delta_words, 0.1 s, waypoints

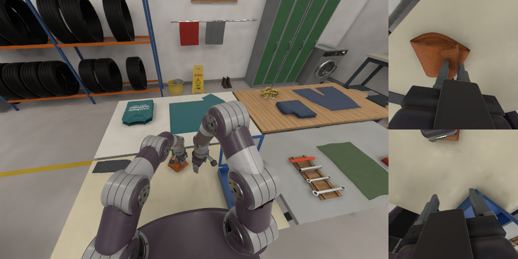R 34 684 380, 1 100 -1, 58 0 82, 75. L -94 800 475, 0 100 1, 81 0 -58, 24. Base. Camera 1659, 0 71 70, 100 0 0

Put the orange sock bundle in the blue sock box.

R right 0 tipaway 0 L up 15 tipaway 0 close 1 B501501500
